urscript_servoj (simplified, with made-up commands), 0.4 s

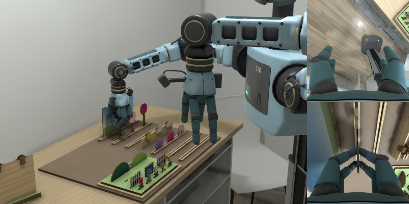R joints 92 63 -106 77 -86 76 52, 516 -422 85, 0 0 -100, -79 62 0, 0, tips 18 -6 130, 19 7 130, -19 7 131, -19 -7 130. L joints 0 124 20 118 -51 89 -56, 363 305 335, 0 0 -100, 0 -100 0, 112, tips 19 66 131, 19 -66 131, -19 -66 131, -19 66 131. Torso joints 743. Base. Camera 569 1188 676, -11 -95 -30, -99 12 -1
right: servoj([1.6060, 1.0918, -1.8576, 1.3484, -1.4936, 1.3228, 0.9087])
right: rq_move(255)
right: set_thumb([0.018, -0.006, 0.130])
right: set_index([0.019, 0.007, 0.130])
right: set_middle([-0.019, 0.007, 0.131])
right: set_ring([-0.019, -0.007, 0.130])
left: servoj([0.0036, 2.1670, 0.3473, 2.0644, -0.8892, 1.5552, -0.9760])
left: rq_move(0)
left: set_thumb([0.019, 0.066, 0.131])
left: set_index([0.019, -0.066, 0.131])
left: set_middle([-0.019, -0.066, 0.131])
left: set_ring([-0.019, 0.066, 0.131])
set_torso([0.743])
set_base([0.000, 0.000, 0.0000])

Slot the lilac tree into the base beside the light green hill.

right: servoj([1.6966, 1.1443, -1.8189, 1.6248, -1.5226, 1.4331, 1.1345])
right: set_thumb([0.018, 0.017, 0.114])
right: set_index([0.019, -0.027, 0.104])
right: set_middle([-0.019, -0.031, 0.102])
right: set_ring([-0.019, 0.030, 0.102])
